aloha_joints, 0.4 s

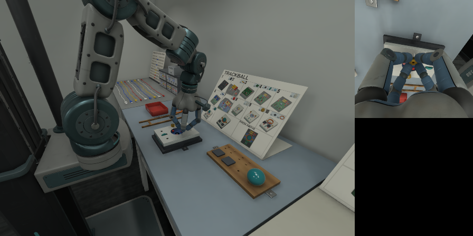R joints 85 -95 14 116 -13 52 -127, 387 -56 896, -7 12 -99, -84 53 13, 14, tips 0 -17 156, 16 0 157, 0 16 157, -18 0 157. Torso joints 551. Base. Camera 122 -572 1224, 37 81 -45, 90 -43 -2
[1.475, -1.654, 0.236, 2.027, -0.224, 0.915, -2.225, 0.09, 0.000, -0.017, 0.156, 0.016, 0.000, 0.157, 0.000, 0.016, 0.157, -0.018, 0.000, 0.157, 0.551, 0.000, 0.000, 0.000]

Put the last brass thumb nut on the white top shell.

[1.511, -1.712, 0.272, 2.016, -0.217, 0.895, -2.256, 0.00, 0.000, -0.015, 0.156, 0.012, -0.001, 0.155, -0.001, 0.012, 0.155, -0.013, -0.001, 0.154, 0.550, 0.000, 0.000, 0.000]
